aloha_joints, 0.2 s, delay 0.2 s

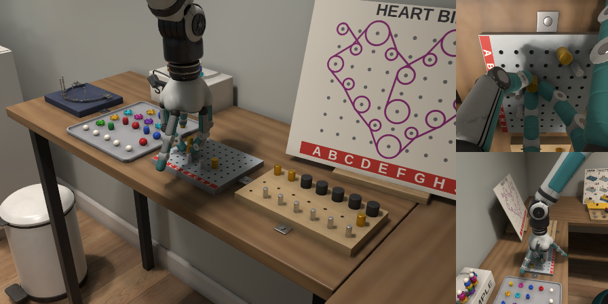R joints -11 54 91 -1 35 65, 624 105 840, 0 -1 -100, 59 -80 1, 11, tips 0 -13 147, 104 -33 137, 9 10 147, -9 10 147, -105 -34 136. Torso joints 756. Base. Camera 53 -538 1280, 64 60 -47, 68 -73 -1
[-0.185, 0.934, 1.594, -0.009, 0.610, 1.127, 0.07, 0.000, -0.013, 0.147, 0.104, -0.033, 0.137, 0.009, 0.010, 0.147, -0.009, 0.010, 0.147, -0.105, -0.034, 0.136, 0.756, 0.000, 0.000, 0.000]

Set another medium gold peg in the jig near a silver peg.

[-0.186, 0.944, 1.591, -0.009, 0.602, 1.127, 0.08, 0.000, -0.014, 0.147, 0.105, -0.034, 0.137, 0.009, 0.012, 0.147, -0.009, 0.011, 0.147, -0.106, -0.034, 0.136, 0.756, 0.000, 0.000, 0.000]
